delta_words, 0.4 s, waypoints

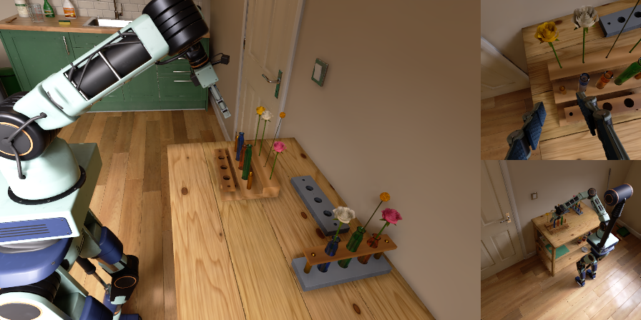R -22 424 909, 46 88 12, 25 0 -97, 54. Base. Camera 1491, 5 58 81, 100 -9 0

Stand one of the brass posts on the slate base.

R right 32 down 92 away 7 tipaway 0 close 25
